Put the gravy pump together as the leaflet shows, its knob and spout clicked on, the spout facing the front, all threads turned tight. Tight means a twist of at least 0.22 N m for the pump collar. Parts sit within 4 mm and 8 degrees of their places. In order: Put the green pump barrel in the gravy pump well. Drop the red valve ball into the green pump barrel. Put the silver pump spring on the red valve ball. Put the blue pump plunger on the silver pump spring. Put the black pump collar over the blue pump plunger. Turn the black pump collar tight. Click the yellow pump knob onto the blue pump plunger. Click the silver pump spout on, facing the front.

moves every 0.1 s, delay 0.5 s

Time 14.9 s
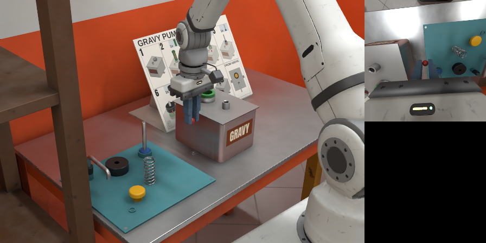C528 R505645517500600500428500430015e536523457

R511509530
R505512514
R501508503
hold
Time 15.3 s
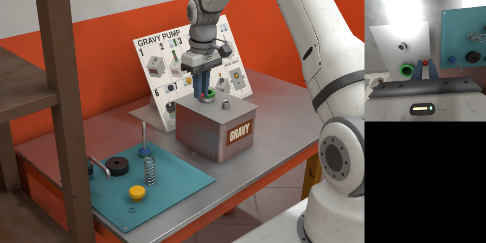C528 R512638539500600499428500430015e540530466

hold
R500499500
R500500500500500500533
R500500500
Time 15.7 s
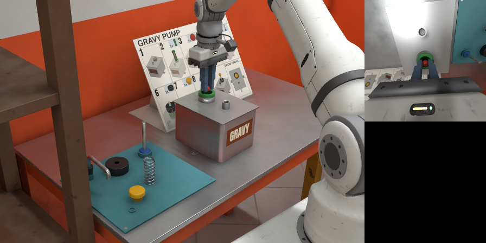C528 R516641553500600499428500430015e542541475

hold
hold
hold
hold
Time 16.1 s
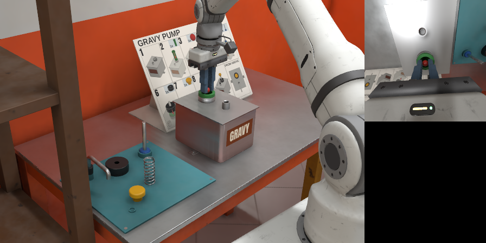C528 R516642553500600500428500430015e542541475

R500498500
R499492499
R497486495
R488485482
